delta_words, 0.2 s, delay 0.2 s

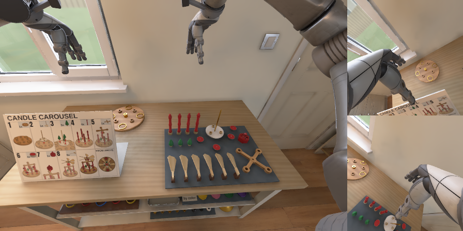R 78 161 531, 0 100 0, -16 0 99, 104, tips 9 -10 133, 25 112 135, 7 113 135, -11 113 131. L -332 163 456, 0 100 0, 16 0 -99, 104, tips 9 10 133, 25 -112 135, 6 -113 135, -11 -113 131. Base. Camera 1388, 0 66 75, 100 0 0

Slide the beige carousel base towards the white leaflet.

R left 1 L right 0 tipaway 0 B530610469
